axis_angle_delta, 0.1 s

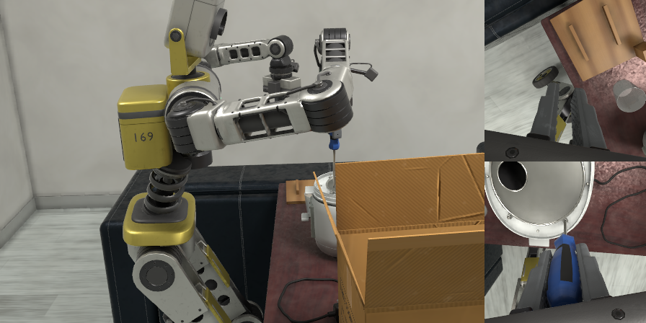R 371 -68 330, -2 3 -100, 17 -98 -4, 24. L 291 390 243, -1 0 -100, 69 -73 0, 15. Base. Camera 128 -1618 817, 1 94 -33, 100 -4 -7

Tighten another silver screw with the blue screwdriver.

right position: -0.4 0.1 0.0; rotation: 0.01 -0.04 1.00 26.5; gripper: 0.0
left position: 0.0 0.0 0.0
base: 0.0 0.0 0.0
